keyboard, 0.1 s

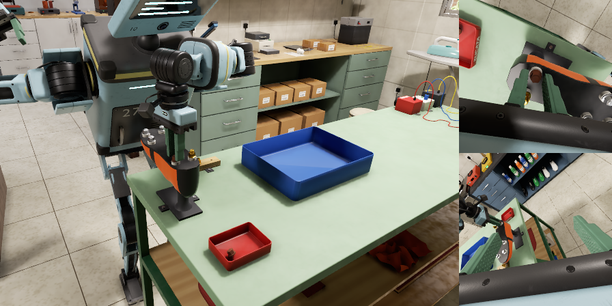R -558 172 851, 52 51 -68, -85 40 -34, 110. L -115 376 729, 0 100 -1, -69 1 73, 23. Base. Camera 1354, 2 45 89, 100 -4 0

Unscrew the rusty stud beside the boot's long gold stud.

L> a1 e12
